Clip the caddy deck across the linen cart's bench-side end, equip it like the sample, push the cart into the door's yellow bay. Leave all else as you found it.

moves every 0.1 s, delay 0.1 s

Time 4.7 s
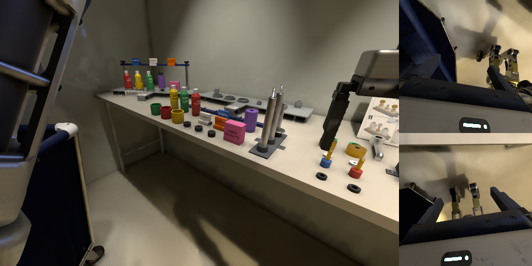C527 R562532293500600500588500452110e598489232 L413517332500600500588500452110e471475291 E529526

hold
R500498500 L500499500
R500495500e500495500 L500495500e500495500
R500490500e500489500 L500489500e500489500
R500485500e500484500 L500484500e500483500
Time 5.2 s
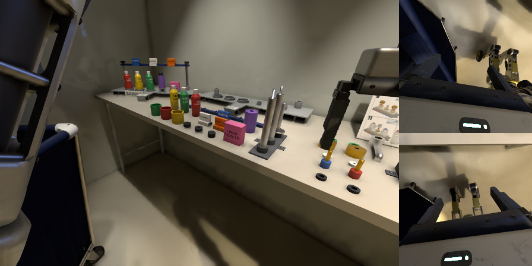C527 R562531293500600500588500452110e598489232 L413516332500600500588500452110e471476291 E529526

R500480500e500481500 L500480500e500481500
R500476500e499479500 L500477500e499480500
R500475500e499479500 L500476500e499480500
R500478500e500480500 L500478500e499480500
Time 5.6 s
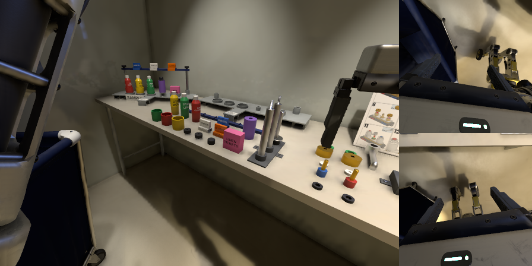C527 R562530293500600500588500452110e597490232 L413515332500600500588500452110e471476291 E529526

R500480500e500480500 L500480500e500480500
R500481500e500480500 L500480500e500480500
R500481500e500480500 L500481500e500480500
R500481500e500480500 L500481500e500480500
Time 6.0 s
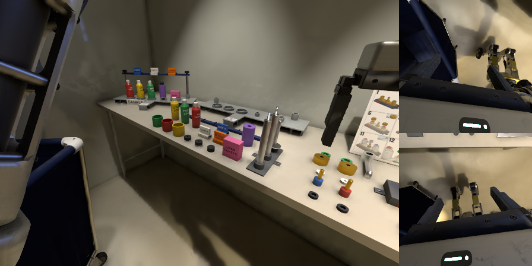C527 R562530293500600500588500452110e597489232 L413515332500600500588500452110e471476291 E529526

R500481500e500480500 L500481500e500480500
R500480500e500480500 L500480500e500480500
R500481500e500480500 L500481500e500480500
R500480500e500480500 L500480500e500480500
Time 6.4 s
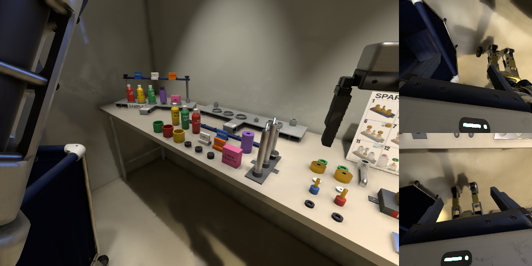C527 R562530293500600500588500452110e597489232 L413515332500600500588500452110e471476291 E529526

R500479500e500480500 L500479500e500480500
R500479500e500480500 L500479500e500480500
R500481500e500480500 L500481500e500480500
R500482500e501481500 L500482500e500480500
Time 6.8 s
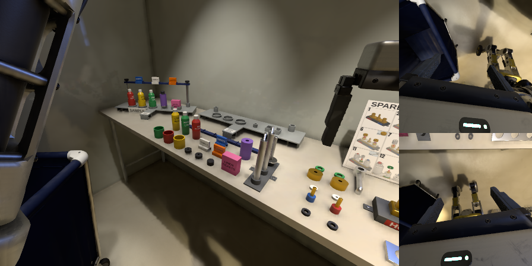C527 R562530293500600500588500452110e597489232 L413515332500600500588500452110e471476291 E529526

R500481500e501481500 L500481500e500480500
R500480500e500480500 L500480500e500480500
R500479500e500480500 L500479500e500480500
R500480500e500480500 L500480500e500480500
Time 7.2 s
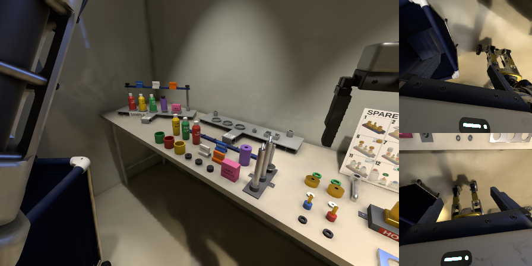C527 R562530293500600500588500452110e597490232 L413515332500600500588500452110e471476291 E529526

R500484500e501481500 L500484500e501481501
R500489500e502484500 L500489500e502483501
R500495500e501491500 L500494500e501490500
hold
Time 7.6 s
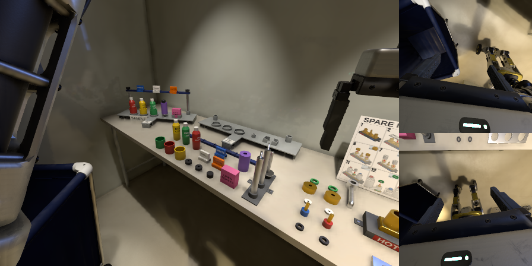C527 R562532293500600500588500452110e598489232 L413517332500600500588500452110e471476291 E529526

hold
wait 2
R500499500
L500500500 E491505
E468518
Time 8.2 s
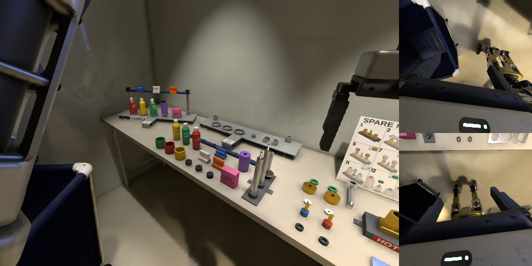C527 R562532293500600500588500452110e598489232 L413517332500600500588500452110e471475291 E529526

E437535
E412548
E405552
E419544
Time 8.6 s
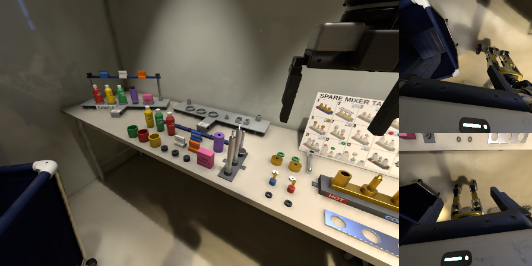C533 R546529305500600500596500472110e594486253 L392514311500600500596500472110e458472284 E516533

E449528
hold
hold
hold
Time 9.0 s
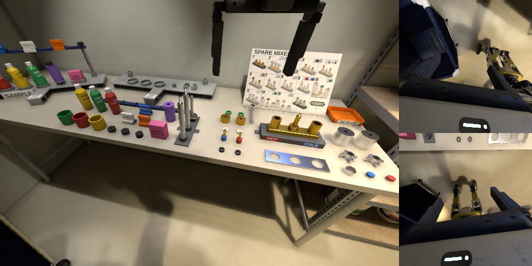C542 R522525316500600500600500499110e583482279 L373510280500600500600500499110e444469272 E500542

hold
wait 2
R504502502501500500494
R509505504502500500500
R517510507504500500500
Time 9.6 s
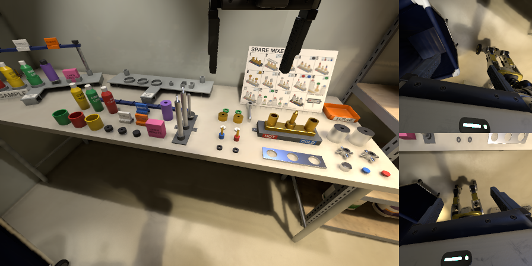C542 R522525317500600501600500500110e583482280 L373510279500600500600500500110e443469271 E500542

R525515510506500500500
R532519512508500500500
R536522514509500500500e532513488
R538522515509500500500e531515486
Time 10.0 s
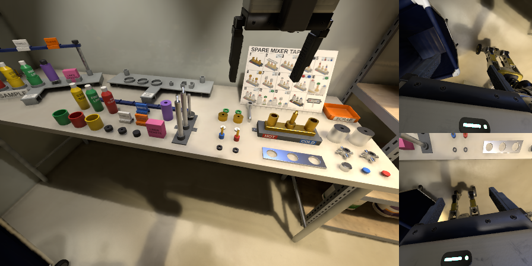C542 R530530320500600508600500500104e593487277 L373510279500600500600500500110e443469271 E500542

R538522515509500500500e530517486
R534520514508500500500
R528516511507500500500
R519511508505500499500
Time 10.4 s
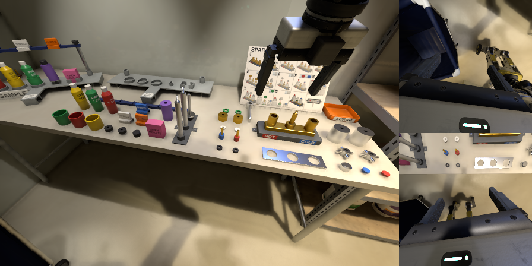C542 R548541327500597523600500500104e606494271 L373510279500600500600500500110e443469271 E500542

R511507505503500499500
R505503502
hold
hold
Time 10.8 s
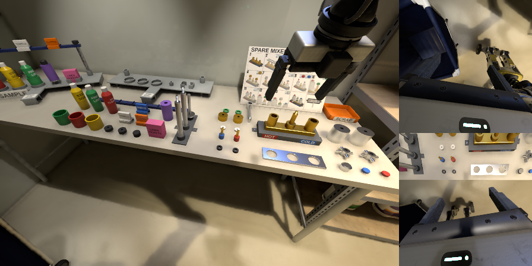C542 R554545330500596527600500500104e610498269 L373510279500600500600500500110e443469271 E500542

hold
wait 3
L499500499500501500500
L499501497
L498501496499502500500e498503503
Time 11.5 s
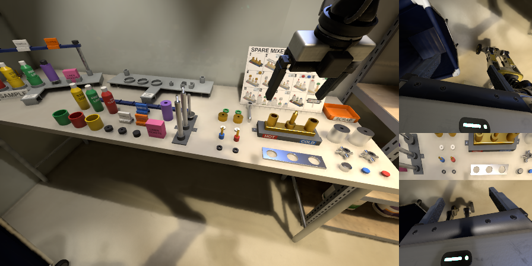C542 R554545330500596528600500500104e610498269 L373510279500600500600500499110e443469271 E500542

L497501495498503500500e497504505
L497502494498504500500e497503504
L497502492498504500500e497503504
L496502491498505500500e496504505
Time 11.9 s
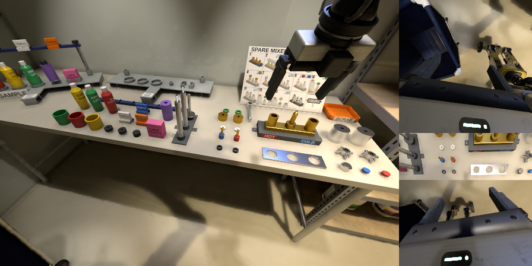C543 R554545330500596527600500500104e610497269 L372511276500600498600500495110e442470272 E500542

L495502490497506500500e495504505
L495502488497507499500e495504506
L496502487497507499500e494505507
L496502486497508499500e495506507
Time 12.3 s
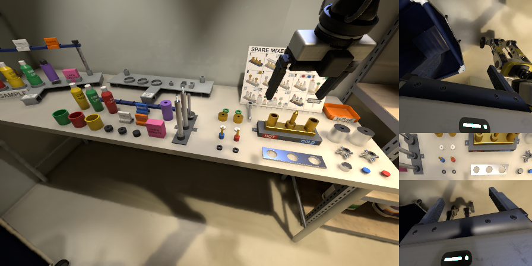C543 R554545330500596528600500500104e610497269 L370512272500600494599499486110e440471275 E500542

L496501485496509499500e494507507
L495501483495509499500e493507508
L495501482495510499500e493508508
L496500482495511499500e493509508
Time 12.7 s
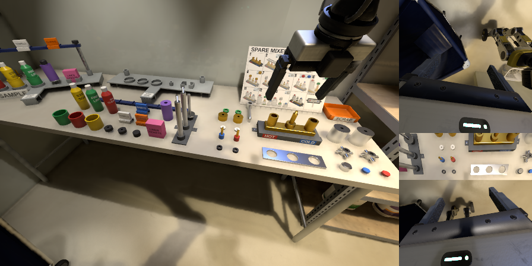C542 R554545330500596527600500500104e610497269 L368512265500599488596496473110e437474278 E500542

L497499481495511499500e493510509
L498498480495511498500e492510509
L499497480494512497500e491511509
L500496479494513497500e491512510
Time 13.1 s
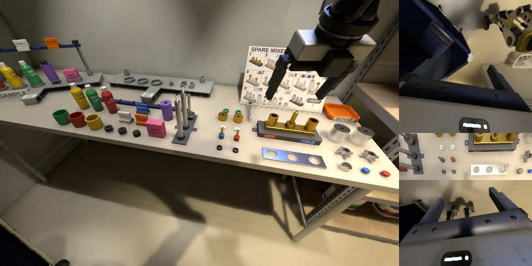C542 R554544330500596528600500500104e610497269 L366512257500598481590492458110e434478281 E500542

L501494479493514497500e491512510
L501493479493514497500e491513509
L503492479493514496500e490514509
L504491480492515495500e490515509
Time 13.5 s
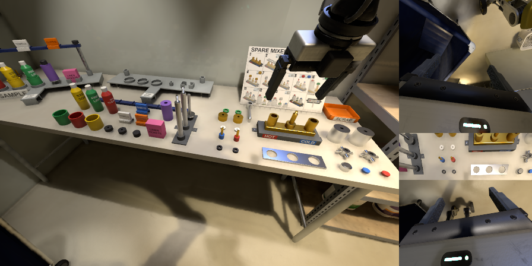C542 R554545330500596528600500500104e610497269 L366509247499596471579483441110e430483286 E500542

L506489481492516495500e490516509
L507488482492516495500e489517509
L509486483491516494500e489517508
L510485485490516493500e489517507
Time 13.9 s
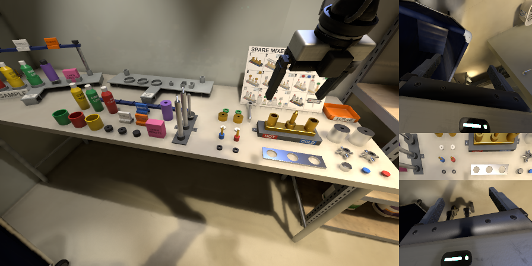C542 R554545330500596527600500500104e610497269 L369505239498592461562470427110e425490289 E500542

L512484487490516492500e489518507
L513483489490516491500e488519506
L514482491489517491500e488519505
L516482493489517490500e489520505
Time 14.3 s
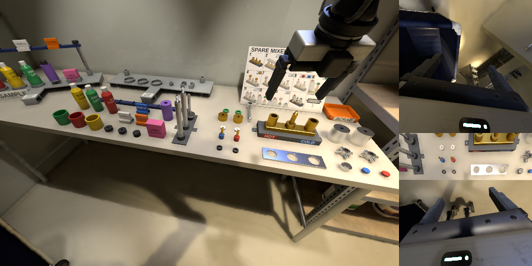C542 R554545330500596528600500500104e610497269 L374498233497585448539453421110e421498292 E500542

L518482496488517489500e488520504
L518481500488516488500e488520503
L519481503487516487500e488521502
L520482505486516487500e489522502
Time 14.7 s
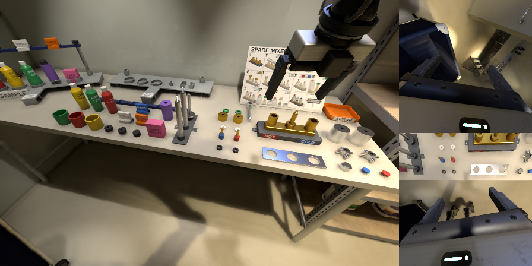C542 R554545330500596528600500500104e610497269 L382489231495576435510435424110e416507294 E500542

L521484508486515486500e489522501
L521485511486515484500e489521500
L521486513485514483500e489521499
L522488516484513483500e489521498
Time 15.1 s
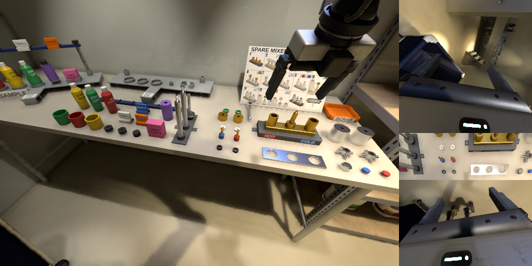C542 R554544330500596528600500500104e610497269 L391482235492561421478422441110e411516295 E500542

L522490519484512482500e489521497
L522493521484511481500e489521496
L522495522483510480500e488521494
L521498524483509479500e488521494
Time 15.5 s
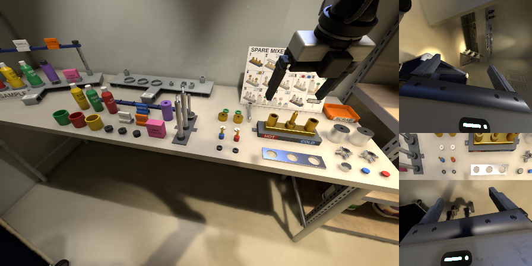C542 R554545330500596528600500500104e610498269 L401477243490543410448421468110e407526294 E500542

L522500526483506478500e488519492
L525504526483503479500e488519491
L534510527484496481500e488519490
L549518526489484489500e486515488
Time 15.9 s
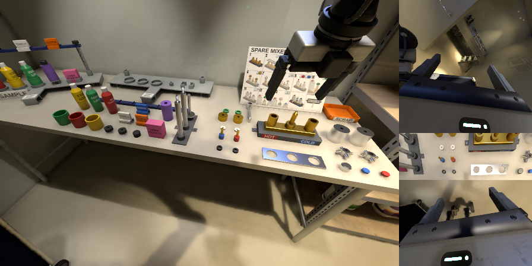C542 R554545330500596528600500500104e610498269 L411478254490521403423436494110e402535290 E500542

L557525523498474501500e486508488
L554528520504470512500e489503490
L548529521507470517500e491499492
L542532525508470519500
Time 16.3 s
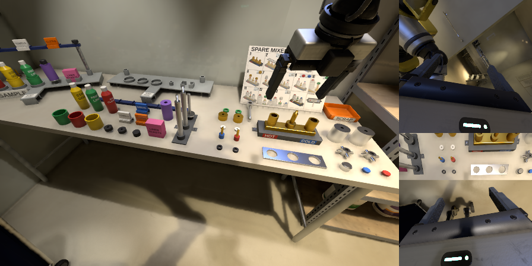C543 R554544330500596528600500500104e610497269 L433487264522514404427437474110e396539286 E500542

L536534529508471519500
L529535533507472519500
L523536536507472518500
L516537538508473518500
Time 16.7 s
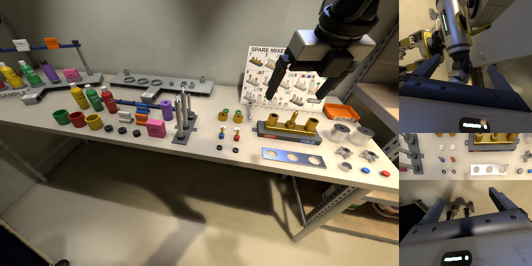C542 R554545330500596527600500500104e610497269 L449502277553535423465426443110e393539283 E500542

L509537538508475519500e491496491
L503537539507476519500
L498535538507477518500
L494533537506477518500
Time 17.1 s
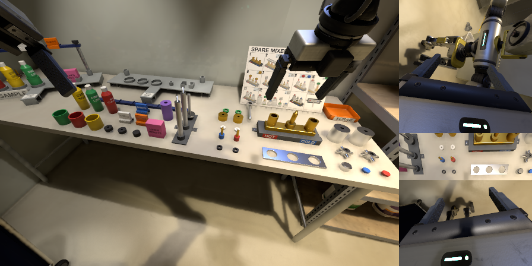C542 R554544330500596528600500500104e610497269 L454519294564559451511430430110e390538279 E500542

L493532535506477520500
L494529532505477521500e495490495
L497524528504477521500e497484498
L500518523503478520500e499483501
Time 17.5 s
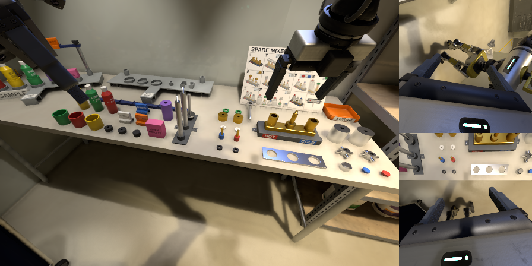C543 R554545330500596528600500500104e610497269 L451533309556580478553445436110e388536277 E500542

L502514518503480517500e502486503
L502511514504482514500e502486502
L501509513504484512500e501484500
Re500500499 L499507512504485511500e501485500
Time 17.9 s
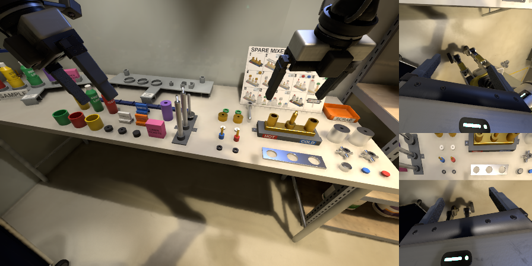C542 R554545330500596528600500500104e610498269 L451540317536593496583466455110e388530278 E500542

L498506512505486510500e501487500
L498505511506487509500e500488499
L497505510505487508500e501488499
L496504509505489506500e501490499
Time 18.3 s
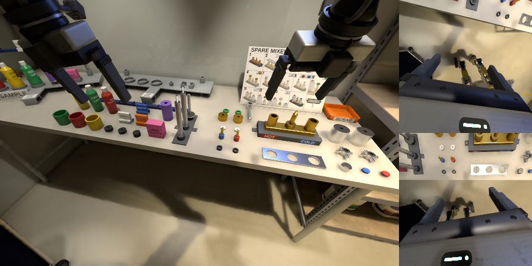C542 R554545330500596528600500500104e610497269 L451543323520597510595483473110e389523278 E500542

L496503509505490505500e500491498
L495502507505491505500e501492499
L496501506505492505500e501492499
L497501506504493504500e501492499
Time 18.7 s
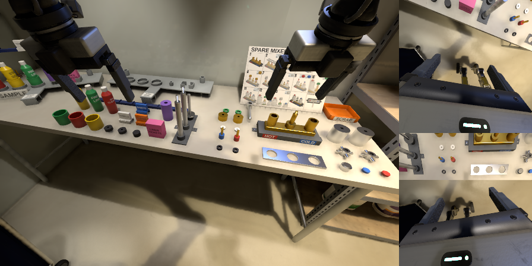C542 R554545330500596527600500500104e610497269 L449544327509598519599493488110e389519278 E500542

L497501505504494503500e501494499
L497501504503495502500e500496499
L497500504503496502500e500496499
Le500497499
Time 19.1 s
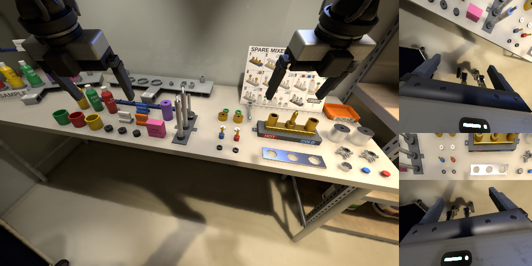C543 R554545330500596528600500500104e610497269 L447545329502597526600498497110e390516277 E500542

L499500501501499501500
hold
hold
hold
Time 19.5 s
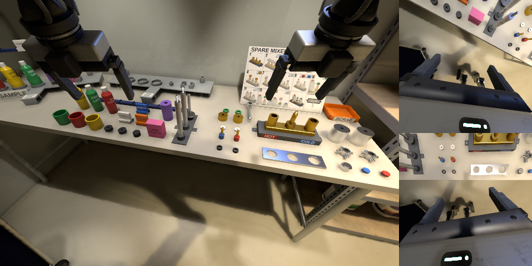C542 R554545330500596527600500500104e610497269 L447545330500596528600500500110e390515277 E500542

B500500505
B500500514
B500500525
R499500500 L499500500 B500500536
L499500500 B500500546
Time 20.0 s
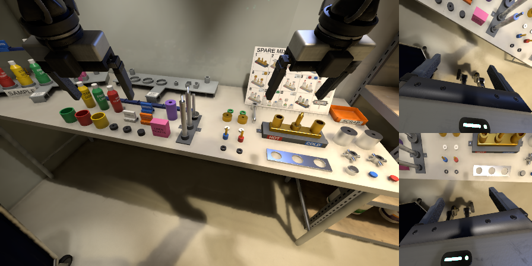C542 R554545330500596528600500500104e610497269 L447545329500596527600500500110e389515277 E500542

R499500501 L499500500500499500500 B500500554
L499500500 B500500561
R499500500 B500500568
B500500573
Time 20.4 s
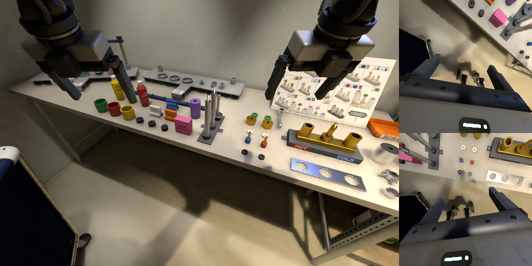C542 R554545330500596527600500500104e610497269 L447545329500596527600500501110e389515277 E500542

L499500499 B500500576
B500500577
L500500500 B500500577
R500500500 B500500576
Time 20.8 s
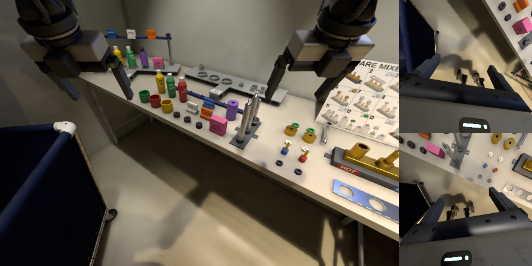C542 R554545330500596527600500500104e610497269 L446545329500596528600500501110e389515277 E500542

B500500573
B500500568
B500500562
B500500555
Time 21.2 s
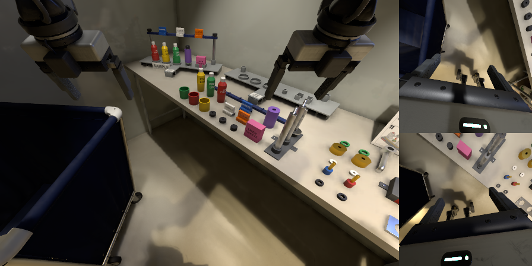C542 R554545330500596527600500500104e610497269 L446545329500596528600500500110e389515277 E500542

L501500500 B500500547
B500500537
R501500500 B500500527
B500500516
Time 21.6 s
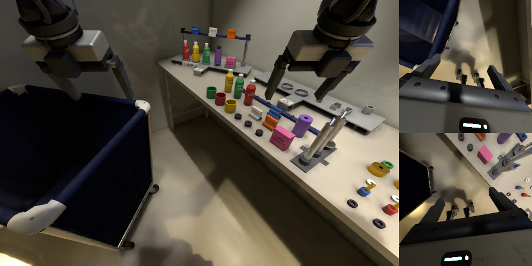C542 R554545330500596527600500500104e610497269 L447545329500596528600500500110e390515277 E500542

R502500499 L501500501 B500500506
hold
L501500500
hold
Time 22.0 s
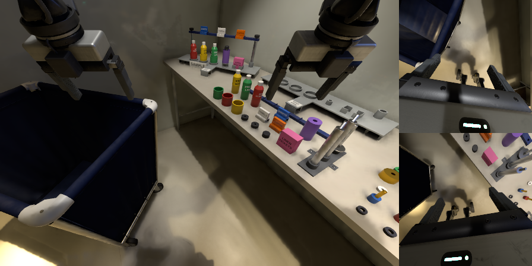C542 R554545330500596527600500500104e610497269 L447545330500596528600500500110e390515277 E500542

hold
B501500500
B507500503
B517500508
B528500513
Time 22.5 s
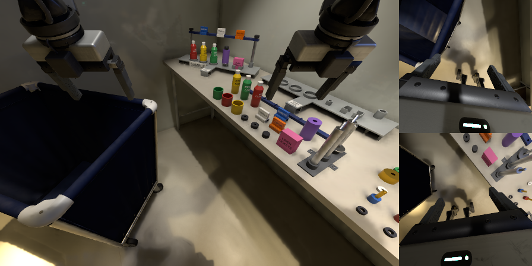C542 R554545330500596528600500500104e610497270 L447545330500596528600500501110e390515278 E500542

B539501518
B548501522
L499501501 B555501525
B560501527
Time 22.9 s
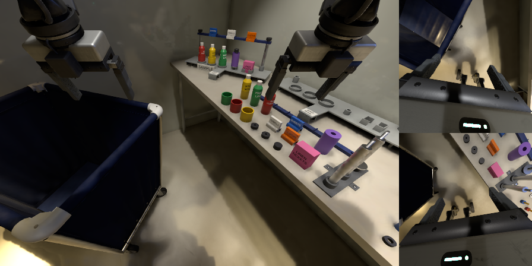C542 R554545330500596528600500500104e610497269 L447545330500596528600500501110e390515278 E500542

B563502529
B564502530
B564502530
R499500500 B562502528
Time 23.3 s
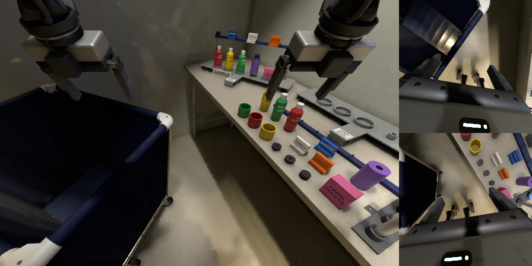C543 R554545330500596527600500500104e610497269 L447545329500596528600500501110e390515277 E500542

B557502526
B550501523
B542500520
B532500515
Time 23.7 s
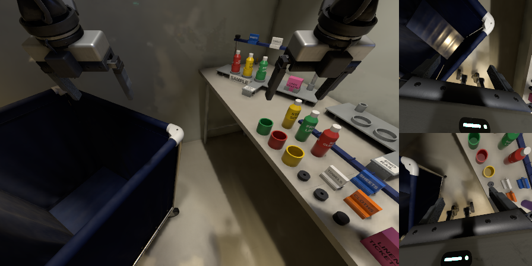C543 R554545330500596527600500500104e610497269 L447545329500596527600500501110e390515277 E500542

R501499498 L501499499 B522501510
R501499498 B511501505
hold
hold
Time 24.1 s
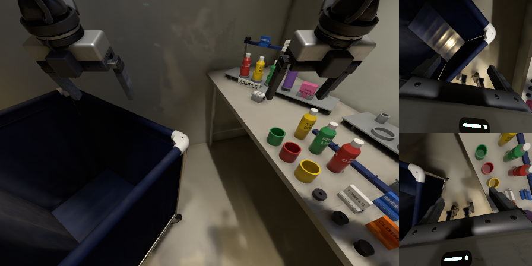C543 R554545329500596527600500500104e610497269 L447545329500596527600500501110e390515277 E500542

hold
hold
hold
hold
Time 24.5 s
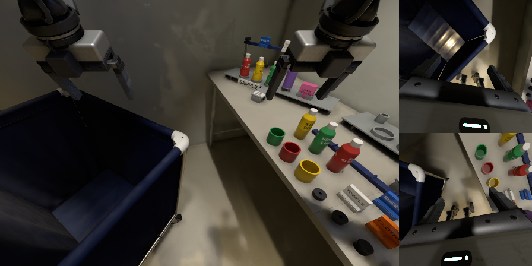C542 R555545330500596527600500500104e610497269 L447545330500596527600500501110e390515277 E500542

hold
B501500498
B503500492
B506500484
B509500477
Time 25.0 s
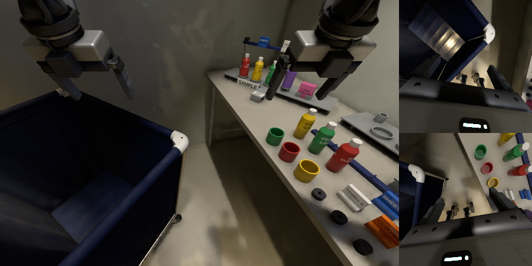C542 R555545330500596528600500500104e610497269 L447545330500596528600500501110e390515278 E500542

L501500501 B512500469
R501500500 B515499462
B518499455
B521499449
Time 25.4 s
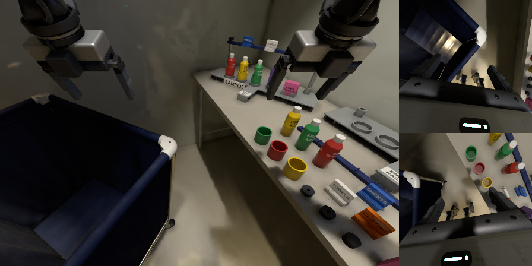C542 R555545329500596528600500500104e611497269 L447545330500596528600500500110e390515278 E500542

B523499443
L501500501 B524499437
B526498432
L501500500 B528498429
